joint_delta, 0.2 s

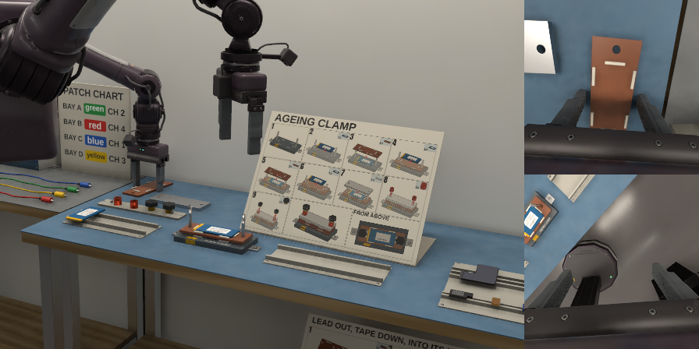R joints -26 136 41 120 -72 37 153, 413 -236 296, 0 0 -100, 0 -100 0, 110. L joints 90 67 -116 81 -64 4 139, 463 465 13, 0 0 -100, -57 82 0, 70. Torso joints 730. Base. Camera -67 -1270 549, 44 86 -27, 89 -45 4

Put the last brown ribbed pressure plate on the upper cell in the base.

L500500500500500500500478 B500500500
